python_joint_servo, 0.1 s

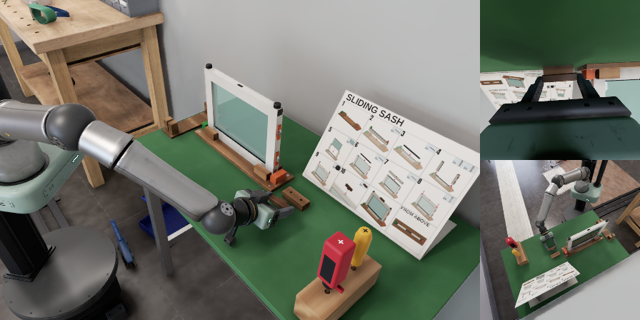R joints 24 67 18 61 65 49 62, 815 -15 37, 56 71 -42, -80 60 -3, 68. Torso joints 365. Base. Camera 834 -702 742, -14 76 -63, 98 18 0
arm.servo_j([0.418, 1.171, 0.320, 1.065, 1.133, 0.855, 1.084])
arm.gripper.move(0.068)
torso.move(0.365)
base.move(0.000, 0.000, 0.000)

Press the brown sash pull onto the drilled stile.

arm.servo_j([0.424, 1.125, 0.323, 1.081, 1.091, 0.901, 1.021])
arm.gripper.move(0.058)
